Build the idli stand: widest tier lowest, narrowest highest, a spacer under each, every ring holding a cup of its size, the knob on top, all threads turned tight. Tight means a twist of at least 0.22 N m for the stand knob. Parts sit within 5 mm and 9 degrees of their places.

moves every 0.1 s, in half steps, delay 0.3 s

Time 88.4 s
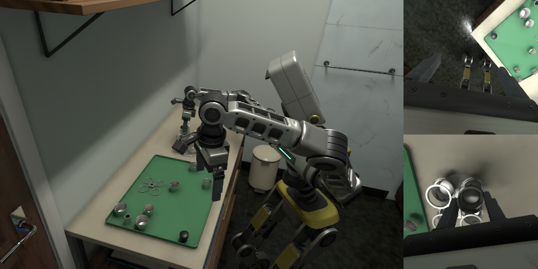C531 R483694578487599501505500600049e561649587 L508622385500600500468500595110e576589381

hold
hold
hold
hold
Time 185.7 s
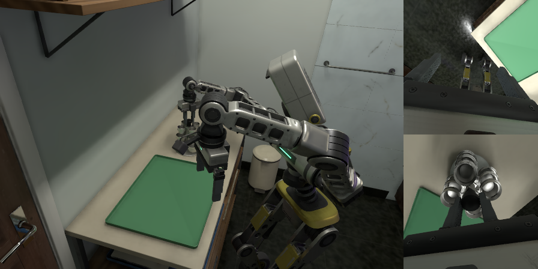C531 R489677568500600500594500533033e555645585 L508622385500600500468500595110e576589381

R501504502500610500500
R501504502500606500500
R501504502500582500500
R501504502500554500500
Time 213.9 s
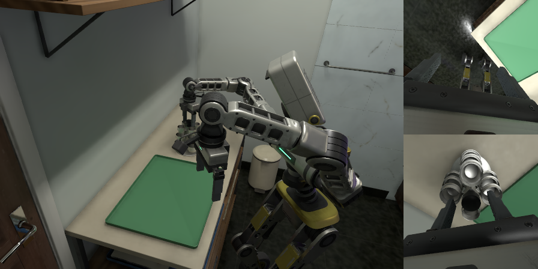C531 R489678568500600500563500422062e560626584 L508622385500600500468500595110e576590381

Re501442475
Re496444472
R500498500e495446468
R500482500e499460475
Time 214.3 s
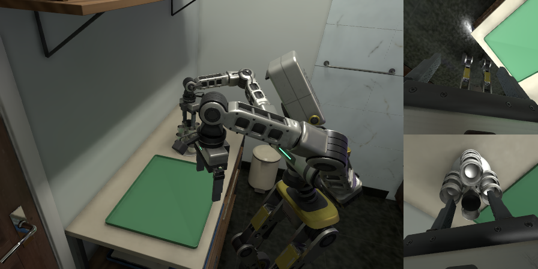C531 R489678568500600500563500422062e560614580 L507622385500600500468500595110e576590381

R500462500
R505436496
R512418492500500500507
R529416484
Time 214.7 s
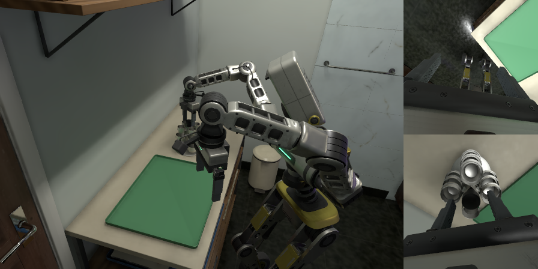C531 R489675568500600500563500422062e560605575 L507622385500600500468500595110e576590381

R546424473500500500516
R563438464
R574450459
R579466455
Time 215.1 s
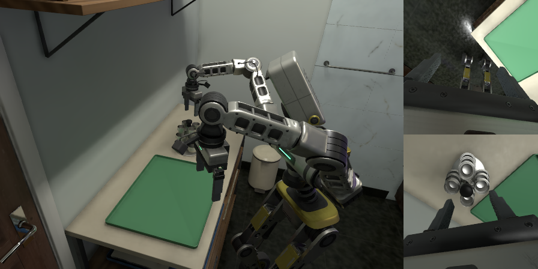C531 R495658564500600500563500422080e567598572 L507622385500600500468500595110e576590381

R579480455e563508510
R565496464e547522518
R543510476
R523512485
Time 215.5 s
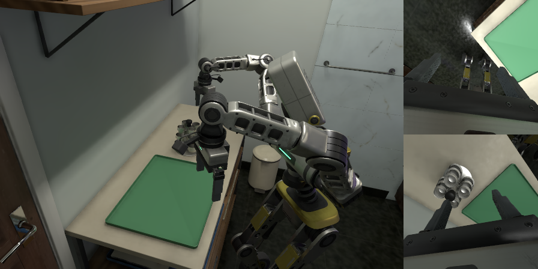C531 R511649555499600500563501422080e582596571 L508622385500600500468500595110e576590381

hold
hold
hold
hold
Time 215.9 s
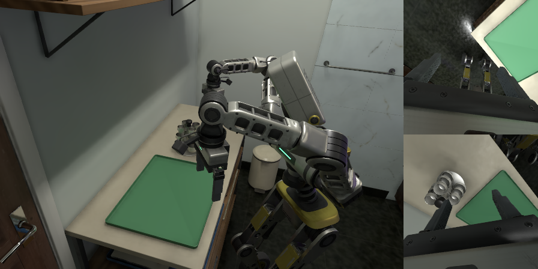C531 R517651551500600500563500422080e587597572 L508622385500600500468500595110e576590381

R500500500
hold
hold
hold
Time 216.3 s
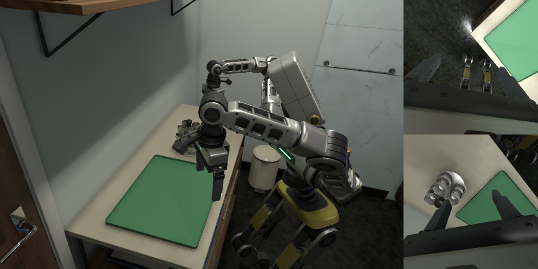C531 R517651552500600500563500422080e587597572 L508622385500600500468500595110e576590381

hold
hold
hold
hold
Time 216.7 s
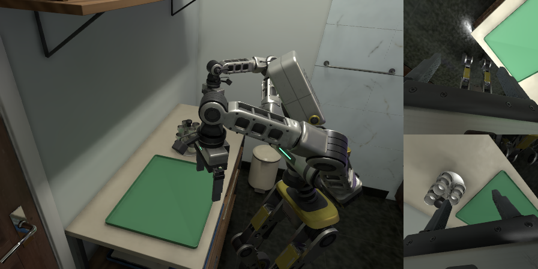C531 R517651552500600500563500422080e587598572 L508622385500600500468500595110e576590381

hold
hold
hold
hold
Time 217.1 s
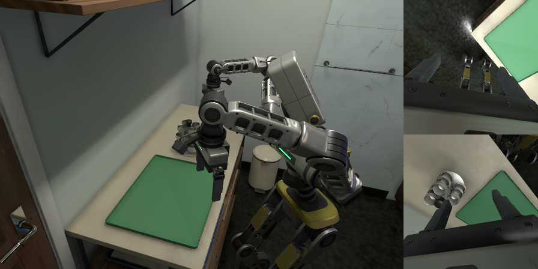C531 R517651552500600500563500422080e587598572 L508622385500600500468500595110e576590381

done
